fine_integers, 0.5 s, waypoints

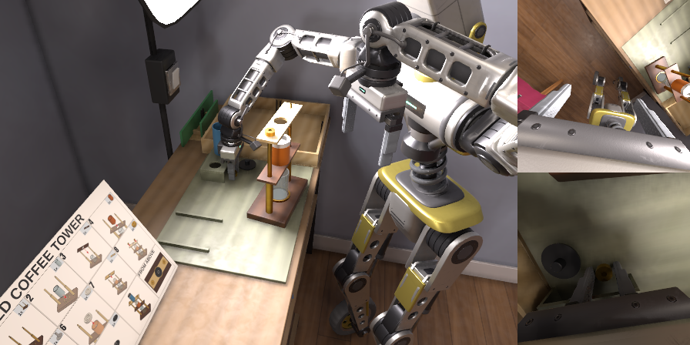R 398 -404 824, 0 0 -100, 57 82 0, 34. L 312 138 1247, 0 0 -100, 0 -100 0, 110. Base. Camera 727 667 1664, -29 -74 -60, -93 37 -1
39840,-40405,82393,-9368,-29972,61,3412,31234,13778,124732,31412,11,-3,11000,0,0,0

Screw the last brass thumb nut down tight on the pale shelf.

39853,-40401,82434,-9484,-29851,31,12,31250,13791,124651,31417,8,-25,11000,1,3,-6
